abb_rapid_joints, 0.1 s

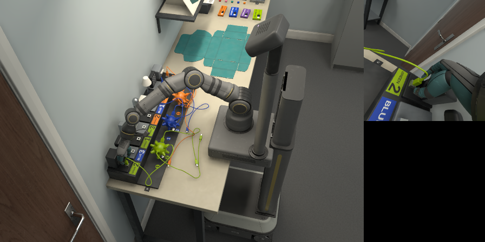R joints -6 50 38 71 0 35 -49, 520 364 122, 3 5 -100, 28 96 6, 16, tips 13 19 105, 13 60 105, 5 37 65. Torso joints 573. Base. Camera -69 1160 1491, 22 -60 -77, -96 -27 -7
MoveAbsJ [-6.5,50.4,38.3,71.2,0.1,35.3,-48.7], vmax, fine, tool0;
g_MoveTo 16.4;
Set_thumb [13.3,19.1,104.7];
Set_index [12.9,59.8,105.2];
Set_middle [5.1,36.5,65.3];
Set_torso [572.6];
Set_base [0.0,0.0,0.0];

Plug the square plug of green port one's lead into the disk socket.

MoveAbsJ [-8.1,47.4,38.0,61.9,0.1,46.1,-45.9], vmax, fine, tool0;
g_MoveTo 16.3;
Set_thumb [13.0,18.8,104.3];
Set_index [12.7,59.4,105.2];
Set_middle [5.1,36.5,63.3];
Set_base [0.1,-0.1,0.0];
